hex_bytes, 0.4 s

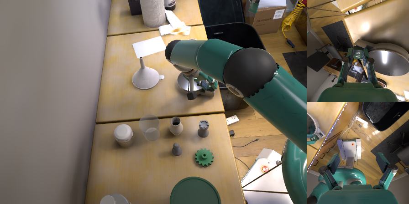R 308 511 731, 0 100 0, 69 0 72, 96. L 120 690 534, 48 87 11, -85 43 31, 25. Camera 735, -10 82 57, 99 13 0

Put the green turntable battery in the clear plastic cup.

8068008038008008000007D57CA7728E77FF7CBFFB
